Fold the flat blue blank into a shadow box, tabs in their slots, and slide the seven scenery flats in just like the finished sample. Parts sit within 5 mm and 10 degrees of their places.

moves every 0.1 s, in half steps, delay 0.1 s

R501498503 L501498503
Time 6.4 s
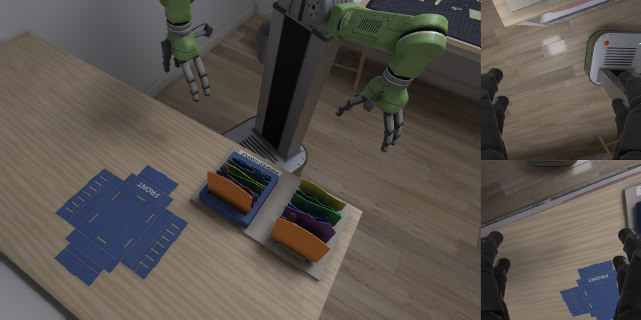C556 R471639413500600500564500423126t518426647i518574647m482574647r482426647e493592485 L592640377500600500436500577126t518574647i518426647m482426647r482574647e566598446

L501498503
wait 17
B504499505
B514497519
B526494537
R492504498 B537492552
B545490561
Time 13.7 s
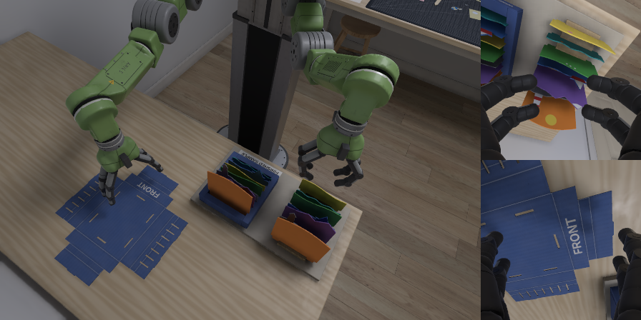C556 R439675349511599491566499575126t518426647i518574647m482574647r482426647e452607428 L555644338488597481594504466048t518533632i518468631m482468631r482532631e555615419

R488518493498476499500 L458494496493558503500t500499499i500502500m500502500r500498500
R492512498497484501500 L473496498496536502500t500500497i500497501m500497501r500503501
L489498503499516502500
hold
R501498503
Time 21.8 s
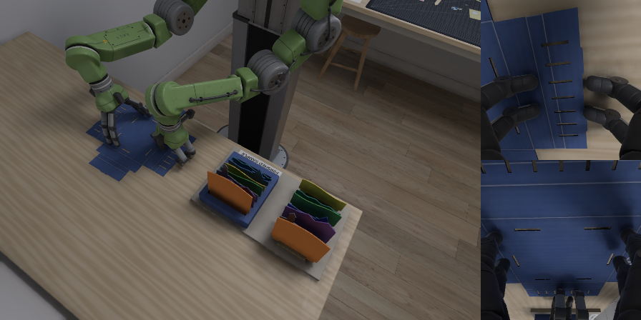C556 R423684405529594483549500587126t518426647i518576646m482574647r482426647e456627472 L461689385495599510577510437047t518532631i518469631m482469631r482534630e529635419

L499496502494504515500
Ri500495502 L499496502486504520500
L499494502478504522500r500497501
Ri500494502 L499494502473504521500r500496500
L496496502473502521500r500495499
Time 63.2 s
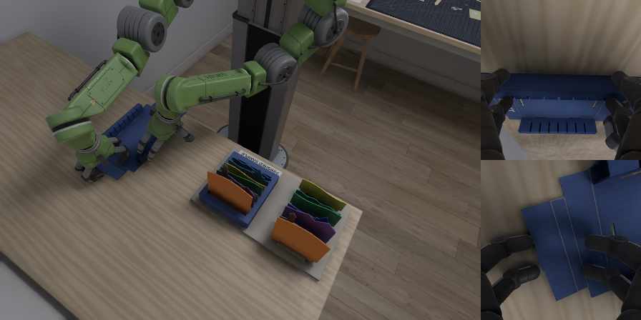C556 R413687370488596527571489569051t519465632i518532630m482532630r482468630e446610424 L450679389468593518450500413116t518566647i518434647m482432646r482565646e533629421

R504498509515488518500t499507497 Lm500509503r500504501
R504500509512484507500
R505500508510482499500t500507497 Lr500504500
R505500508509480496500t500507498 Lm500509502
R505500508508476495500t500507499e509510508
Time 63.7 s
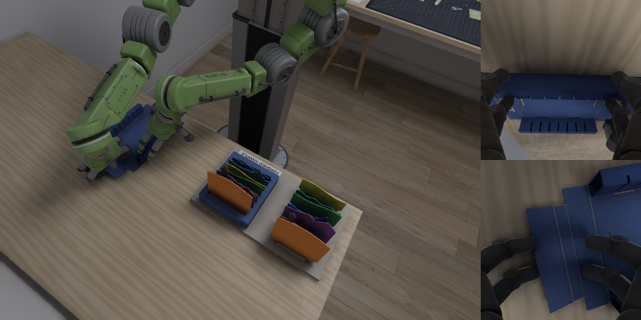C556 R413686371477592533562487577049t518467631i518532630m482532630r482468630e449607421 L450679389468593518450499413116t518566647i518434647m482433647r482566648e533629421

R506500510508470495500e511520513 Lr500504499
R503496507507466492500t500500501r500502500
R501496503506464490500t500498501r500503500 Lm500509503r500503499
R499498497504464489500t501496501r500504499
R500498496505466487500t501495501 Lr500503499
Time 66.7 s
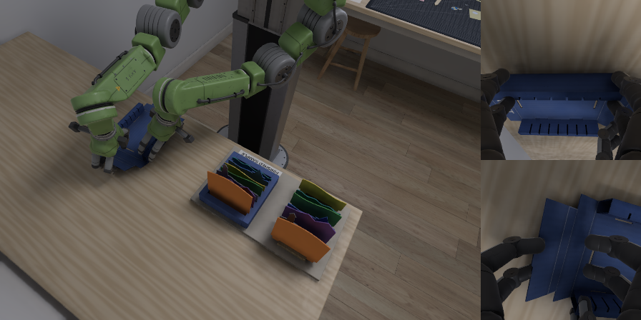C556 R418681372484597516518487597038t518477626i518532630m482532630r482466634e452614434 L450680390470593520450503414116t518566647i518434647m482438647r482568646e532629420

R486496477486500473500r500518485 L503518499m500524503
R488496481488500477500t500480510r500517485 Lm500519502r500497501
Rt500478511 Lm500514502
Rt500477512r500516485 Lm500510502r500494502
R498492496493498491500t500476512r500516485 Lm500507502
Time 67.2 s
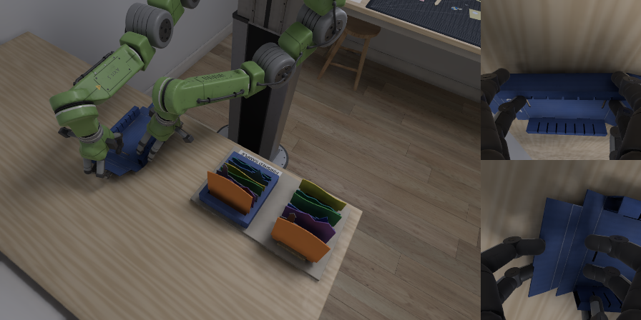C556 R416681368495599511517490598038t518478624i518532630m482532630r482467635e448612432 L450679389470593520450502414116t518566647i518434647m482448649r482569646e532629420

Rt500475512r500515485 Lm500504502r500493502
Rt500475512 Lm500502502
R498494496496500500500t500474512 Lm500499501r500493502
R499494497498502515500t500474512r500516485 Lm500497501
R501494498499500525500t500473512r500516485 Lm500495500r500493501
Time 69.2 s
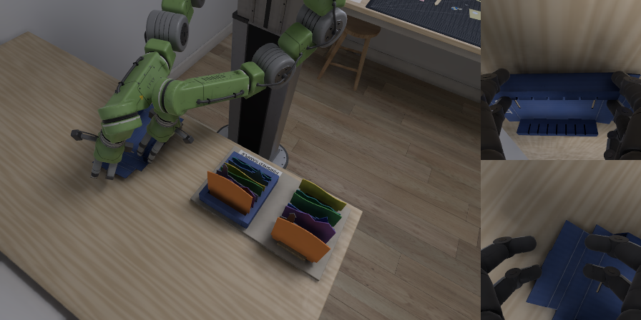C556 R414680367456589510496487599051t518467633i518534633m482534633r482467633e458617436 L450680389470594519451502413116t518566647i518434647m482430646r482567646e532629420

R503500499498514487500m500500501 L501484505m500501500r500499500
R503502499496520484500 L504478505m500503500
R503502499495524481500t500499501 L511482509497494501500m500504501
R503504499497526477500 L514492515498488499500r500499500
R503504499495526476500 L514504515498488499500
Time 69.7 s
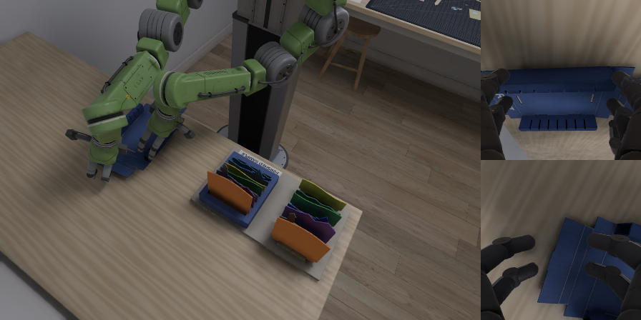C556 R415681367471595514512489599053t518466634i518535634m482535634r482465635e453614431 L452676390470594516454500411116t518566647i518434647m482433646r482567646e535629423

R503502499495526476500 L510510511500492500500
R503504499495526476500 L506508506
R503504499494526478500
R503504502495524481500
R503502502496520484500 L501498503
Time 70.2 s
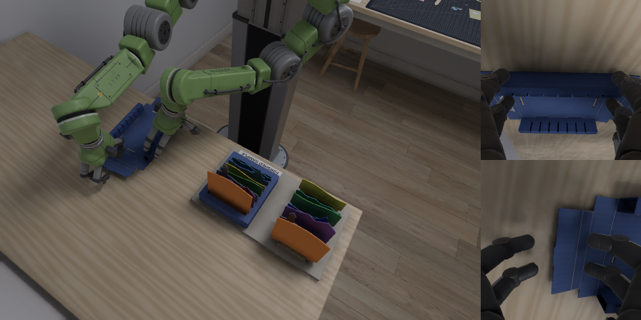C556 R416682366496599515533488594054t518465635i518535634m482535634r482465635e447611429 L453678392469594514458500409116t518566647i518434647m482434647r482566646e537630424

R502502501497516486500
R502500501497510489500
hold
R502498501500502500500
R502498501
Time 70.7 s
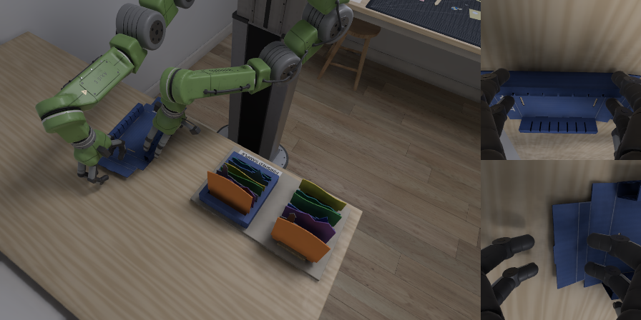C556 R417683366506599512541486590054t518465635i518535634m482535634r482465635e444610428 L453678392469594514458500409116t518566647i518434647m482434647r482566646e537630424

R502498501500500500500
hold
hold
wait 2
R502500504
hold
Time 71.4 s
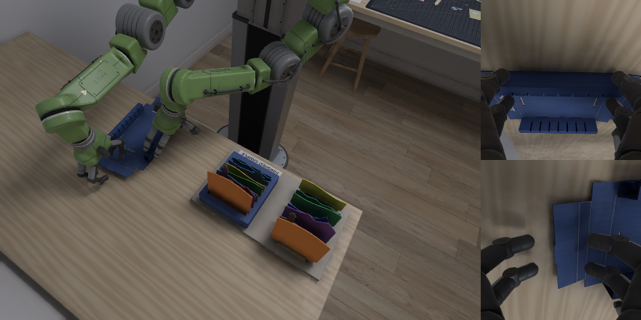C556 R417683366506599513542486590054t518465635i518535634m482535634r482465635e444610428 L453678392469594515458500409116t518566647i518434647m482434647r482566646e537630424

R502498504
hold
hold
R508512507t500501499i500499498m500499498r500501498 L504508505500498500500
R512524512500498500500t500503498i500498500m500499500r500501500 L506518506
R512524514500494500500t500506498i500490498m500490498r500509498 L504520505
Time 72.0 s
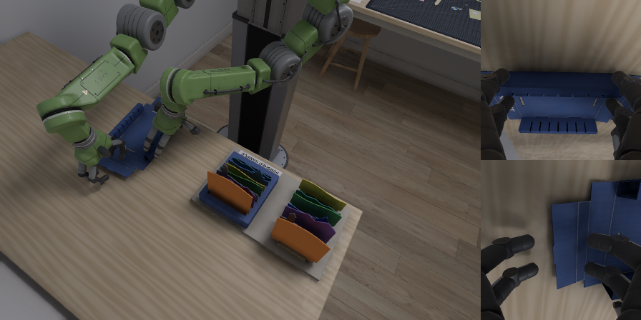C556 R418686367506599513541486590051t518467634i518534633m482534633r482466634e445612429 L454679392469594514459500409116t518566647i518434647m482434647r482566646e538630424

R511516516500492500500t500500498i500498497m500498497r500502497 L505526503
R512510519501490498500t500502499i500495498m500495498r500505498 L505528503m500501500
R511504521503486499500t500509496i500486492m500486492r500514492
R513502522505476499500t500499499i500503499m500503499r500498499 Lr500500501
R514498520505468499500r500493500 Lm500502501
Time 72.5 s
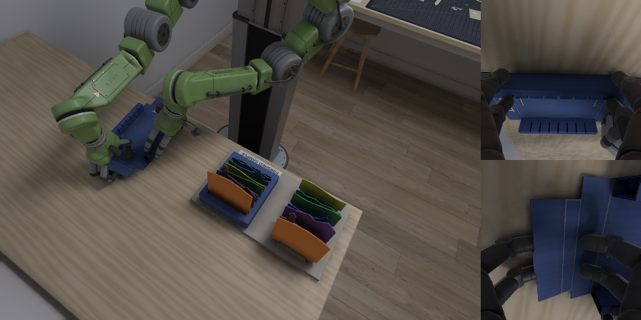C556 R421688372505599514532485594032t518474630i518522628m482522628r482477629e447615433 L454679392467593515459500409116t518566647i518434647m482433646r482566646e538631424

R510496515506468501500t500494501i500510503r500489502e512490503 Le499508502
R507496509506470506500m500504501r500493501 Lm500503502r500500501
R503496507506472506500
R505494508504476505500
R508488510497490501500r500501500 Lm500504502
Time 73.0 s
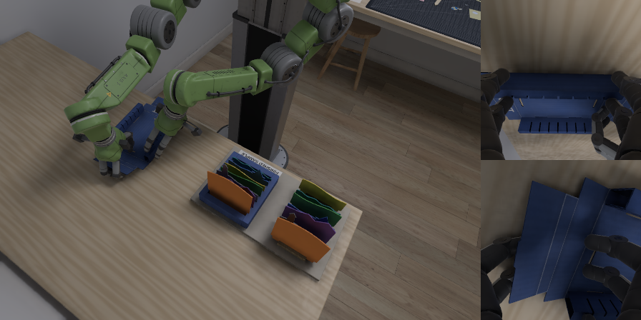C556 R423687375497598520503480598048t518468631i518532631m482532630r482464631e451614434 L454679392467593514459499409116t518566647i518434647m482432646r482565647e538631424

R512482512489506498500r500502500
R513476517485510498500r500503500 Lr500501501
R512472519482506499500r500504499 Lm500505502
R509480512r500505499
R504492505r500505499 Lm500505502r500501500
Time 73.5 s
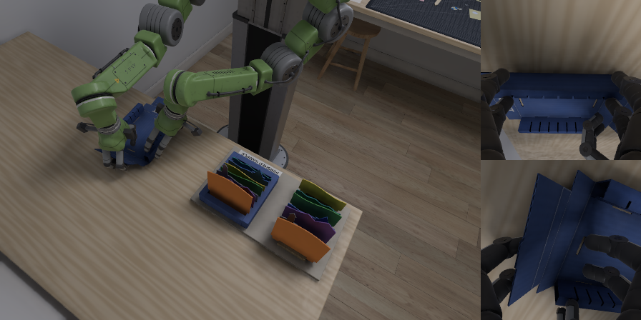C556 R426682378498600509508491599048t518468631i518532631m482532630r482465632e454618445 L454679392467593514459499409116t518566647i518434647m482433646r482566647e538631424

Rr500505499 Lm500505502
Rr500505498
R501498503498500499500
R508488514496500500500r500504498
R517480526491500499500 Lm500506502
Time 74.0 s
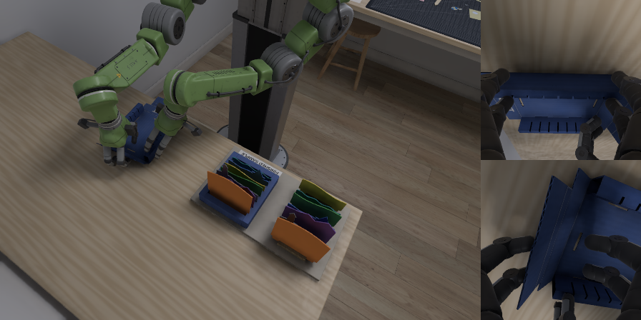C556 R427681379498600508508492599048t518468631i518532631m482532630r482468631e455619447 L454679392467593515459500409116t518566647i518434647m482433646r482565647e538631424

R519482530491500495500
R517490526494500490500 Lm500507502
R508498514496498491500 Lr500501500
R498508496499496495500
R485520470498496496500
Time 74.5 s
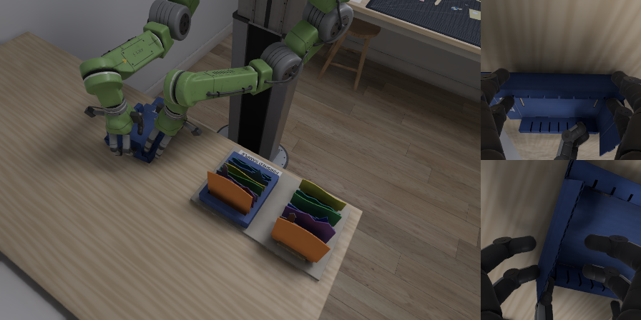C556 R430678384503600502507498600048t518468631i518532631m482532630r482469630e456620454 L454679392467593515459500409116t518566647i518434647m482434646r482567646e538631424

R477532449494496499500r500502500
R474538445492494498500
R478536452494490494500r500500501
R487528471494480494500r500498501 Lr500500501
R493518491494472494500
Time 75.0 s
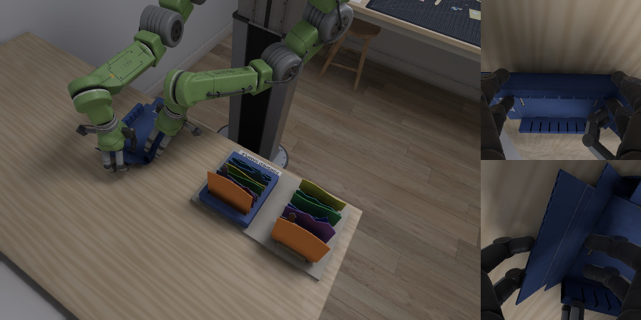C556 R425686372508600498499502600049t518468631i518533631m482532630r482470630e451620444 L454679392467593515459500409116t518566647i518434647m482433646r482567646e538631424

R498512503493468496500r500498500 Lm500507503
R501510505492466498500i500498501
R503508507492464498500i500497501 Lr500499500
R502508508494464499500i500497502r500503499 Lm500506502
R504508509493466500500r500504499
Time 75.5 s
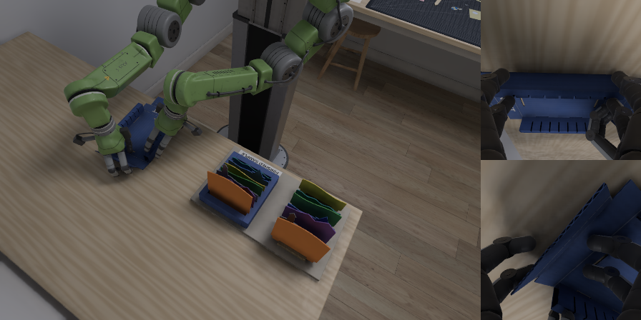C556 R426687373510599496471507595050t518468631i518533629m482532630r482464631e451621446 L454679392467593515459500409116t518566647i518434647m482434647r482567647e538631424

R506508510493468503500i500497502r500505499
R504506509499478502500r500506499 Lr500499501
R503506507505490499500
R503504499507506500500i500499501r500508499
R500500493509518505500r500509499
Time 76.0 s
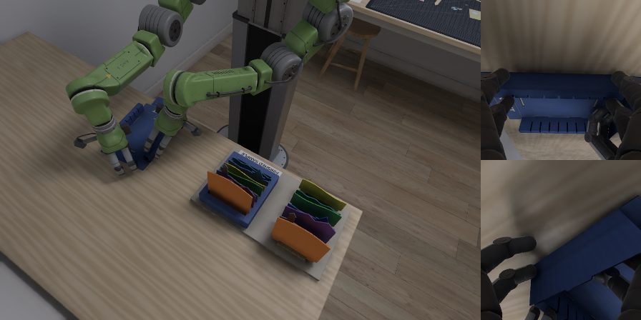C556 R426687374510599496456508589048t518468631i518532631m482532630r482464631e451620446 L454679392467593515459500409116t518566647i518434647m482433647r482566646e538631424

R494492487506526506500r500509498 Lm500508502
R491488483503530507500
R491492480501526503500r500503499
R489496479500518500500i500499499r500497501
R490506482499508497500r500496501
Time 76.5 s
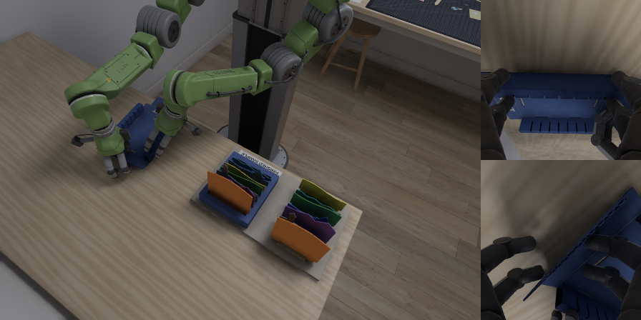C556 R424685370506600498478503598050t518468631i518533632m482532630r482473629e450618441 L454679392467593515459500409116t518566647i518434647m482434647r482567646e538631424

R493514489496500495500i500497498r500496501 Lr500498501
R498510496491488492500r500497500
R499504502487478490500r500498500
R501502505486470489500i500494499
R500502507485466491500i500494500 Lm500507501r500497501
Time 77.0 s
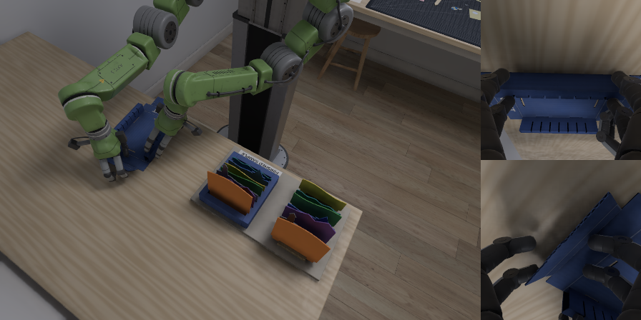C556 R424687369512599493472510596051t518468631i518535629m482532630r482466631e449620443 L454679392467593515459500409116t518566647i518434647m482435647r482567646e538631424

R501506505488468493500r500502499 Lr500496501
R500508504492476498500i500493501
R499510502496484500500i500493502r500504499 Lm500506502
R498510499500492500500r500505499 L503526502r500494502
R498508496505504499500i500494502r500506499 Lm500505503
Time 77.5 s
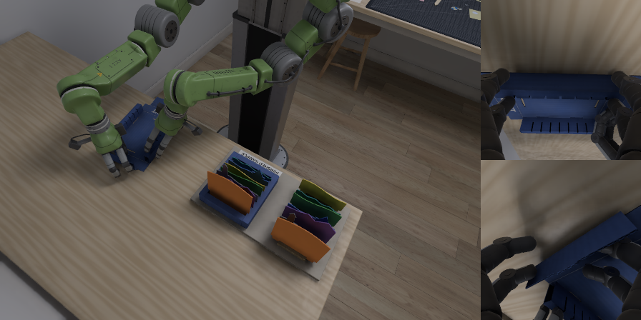C556 R425686370516598489456517588049t518468631i518533629m482532630r482464631e449621445 L454679392467593515460500408116t518566647i518434647m482435646r482568646e538631424

R499506495512516500500r500507499
R500506500513524505500i500495502r500507499 Lr500493502
R504506509512526512500r500507498
R509500517511528513500
R510490522512530512500i500499500 Lr500495502
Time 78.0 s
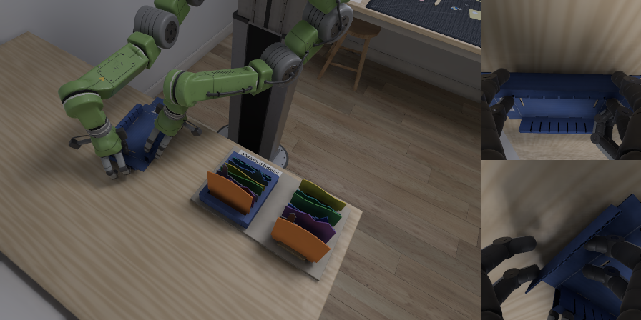C556 R425687371508600496475506597044t518468631i518528632m482532630r482470630e451620444 L454679392467593515460500408116t518566647i518434647m482433647r482566646e538631424

R509480524509532508500i500503499r500499500
R509474524510534503500i500504499r500498501 Lm500507502
R507466520509534501500i500504499r500498501
R503458514510532499500r500498501 Lm500507502
R498456503512532496500 Lr500494503
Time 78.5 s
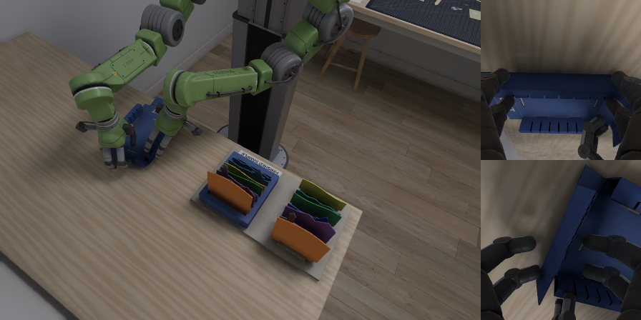C556 R427678377504600504509495600048t518468631i518531631m482532630r482469630e453619446 L454679392467593515460500408116t518566647i518434647m482434647r482567646e538631424

R491458488513530494500
R481472465513526494500e471450443 Le501506503
R473488447510520494500
R469502442506512494500 Lr500493502
R471514448503506495500
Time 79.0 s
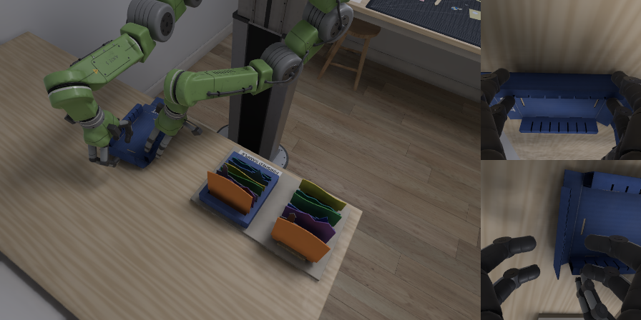C556 R423672369510599513529485595048t518468631i518532630m482532630r482468631e445607430 L454679392467593514460500408116t518566647i518434647m482434647r482567647e538632424

R479520464
R488522481 Lr500494501
R497516493497500501500 Lm500508502r500494501
R498506499
hold
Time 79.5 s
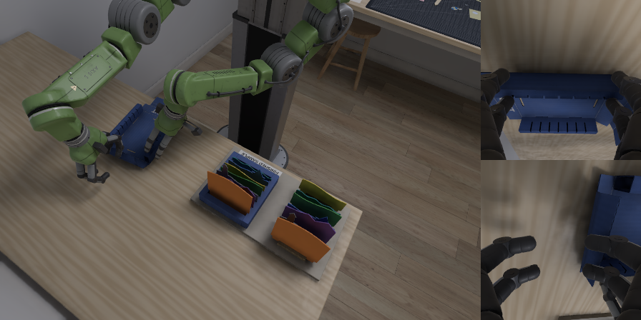C556 R419676362513598513530483594048t518468631i518532630m482532630r482468631e442604424 L454679392467593514460500408116t518566647i518434647m482433647r482566646e538631424

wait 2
R500500500
Lr500493502
R498502499 Lm500508502
R498502499
Lr500492502
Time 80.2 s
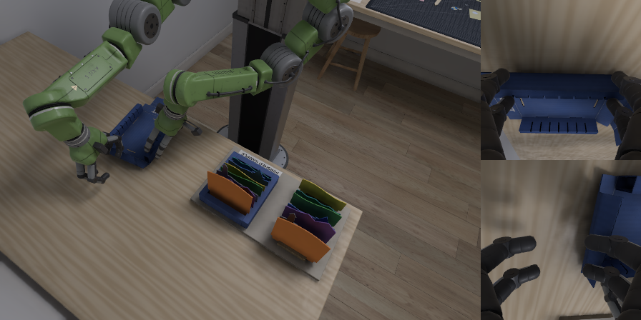C556 R419677362512598513530484594048t518468631i518532630m482532630r482468631e442604424 L454679392467593515460500408116t518566647i518434647m482434646r482567646e538631424

hold
hold
R510510515503498499500
R518520529505496499500 Lm500509502
R519524535505496499500 Lr500492503
R516526535504496500500
